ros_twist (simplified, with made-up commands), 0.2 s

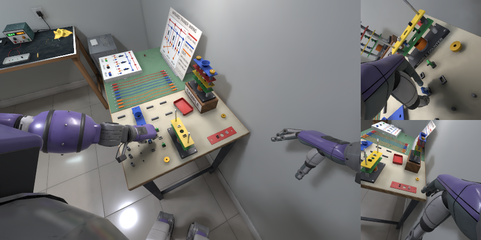R 329 -249 201, -8 16 -98, 91 42 0, 96, tips 15 -12 123, 21 106 124, 4 106 125, -13 107 122. L 341 238 26, 20 17 -97, -65 76 -1, 14, tips 15 -26 124, 16 -67 125, 6 -44 74, -10 -41 66. Base. Camera 93 20 606, 56 16 -82, 27 -96 0

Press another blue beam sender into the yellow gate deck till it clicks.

right_twist: {linear: {x: 0.000, y: 0.000, z: 0.000}, angular: {x: 0.00, y: 0.00, z: 0.00}}
right_gripper: {position: 0.096}
right_thumb: {thumb_x: 0.000, thumb_y: 0.000, thumb_z: 0.000}
right_index: {index_x: 0.000, index_y: 0.000, index_z: 0.000}
right_middle: {middle_x: 0.000, middle_y: 0.000, middle_z: 0.000}
right_ring: {ring_x: 0.000, ring_y: 0.000, ring_z: 0.000}
left_twist: {linear: {x: -0.001, y: 0.000, z: -0.003}, angular: {x: 0.00, y: 0.00, z: 0.00}}
left_gripper: {position: 0.014}
left_thumb: {thumb_x: 0.000, thumb_y: 0.000, thumb_z: 0.000}
left_index: {index_x: 0.000, index_y: 0.000, index_z: 0.000}
left_middle: {middle_x: 0.000, middle_y: 0.000, middle_z: 0.000}
left_ring: {ring_x: 0.000, ring_y: 0.000, ring_z: 0.000}
cmd_vel: {linear: {x: 0.000, y: 0.000}, angular: {z: 0.00}}
